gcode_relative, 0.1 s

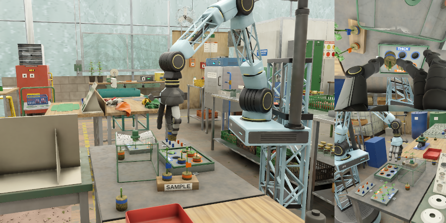R 515 340 181, 0 1 -100, 28 -96 -1, 30, tips 0 -28 176, 30 95 176, 0 25 178, -30 94 176. Base. Camera 549 1517 451, -1 -99 -16, -100 1 -1

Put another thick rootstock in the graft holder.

G91 G1 X-4.7 Y-18.2 Z-13.5 A0.0 B0.2 C-3.7 S15.3
